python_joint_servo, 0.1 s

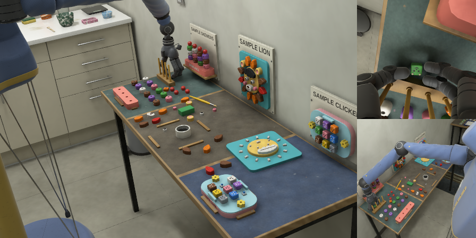R joints 88 13 -124 62 -59 15 -122, 920 -106 814, -3 1 -100, -8 -100 -1, 27, tips 0 -25 158, 15 24 160, -15 24 160. Torso joints 824. Base. Camera -620 -1880 1735, 59 67 -45, 71 -70 -11
arm.servo_j([1.531, 0.228, -2.161, 1.088, -1.025, 0.256, -2.125])
arm.gripper.move(0.027)
arm.move_thumb(0.000, -0.025, 0.158)
arm.move_index(0.015, 0.024, 0.160)
arm.move_middle(-0.015, 0.024, 0.160)
torso.move(0.824)
base.move(0.000, 0.000, 0.000)

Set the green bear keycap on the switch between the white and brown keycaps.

arm.gripper.move(0.020)
arm.move_thumb(0.000, -0.020, 0.158)
arm.move_index(0.015, 0.019, 0.160)
arm.move_middle(-0.015, 0.019, 0.160)
